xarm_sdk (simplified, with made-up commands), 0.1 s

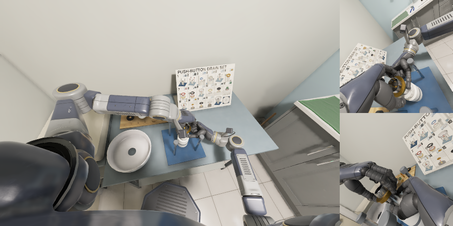R 406 4 138, -42 90 -14, 91 42 0, 14, tips 15 26 124, 15 65 125, 7 45 62, -10 43 56, -22 42 51. L 400 11 178, 0 0 -100, -67 74 0, 57, tips 15 -10 125, 24 -83 126, 7 -83 125, -10 -41 65, -22 -40 58. Base. Head 13 52. Camera 106 17 665, 60 14 -79, 23 -97 0
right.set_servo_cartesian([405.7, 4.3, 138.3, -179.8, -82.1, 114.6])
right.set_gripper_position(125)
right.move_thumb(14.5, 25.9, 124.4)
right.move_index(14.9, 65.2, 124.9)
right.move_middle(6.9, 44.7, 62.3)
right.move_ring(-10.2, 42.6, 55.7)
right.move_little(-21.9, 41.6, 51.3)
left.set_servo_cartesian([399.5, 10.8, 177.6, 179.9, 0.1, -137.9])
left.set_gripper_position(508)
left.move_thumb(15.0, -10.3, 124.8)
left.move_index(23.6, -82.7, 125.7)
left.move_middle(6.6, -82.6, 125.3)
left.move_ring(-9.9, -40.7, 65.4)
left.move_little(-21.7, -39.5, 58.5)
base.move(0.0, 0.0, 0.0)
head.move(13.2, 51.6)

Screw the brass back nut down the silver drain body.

right.set_servo_cartesian([405.7, 4.7, 137.9, -179.5, -82.0, 114.3])
right.set_gripper_position(0)
right.move_thumb(18.5, 61.9, 110.3)
right.move_index(21.1, 34.5, 111.1)
right.move_middle(6.8, 44.7, 62.3)
right.move_ring(-10.5, 42.1, 55.9)
right.move_little(-21.3, 40.7, 51.5)
left.set_servo_cartesian([400.6, 11.1, 178.1, 179.8, 0.0, -114.4])
left.set_gripper_position(504)
left.move_thumb(15.0, -9.9, 124.8)
left.move_index(23.6, -82.5, 125.7)
left.move_middle(6.6, -81.6, 125.3)
left.move_ring(-9.9, -40.7, 66.4)
left.move_little(-20.7, -38.6, 59.5)
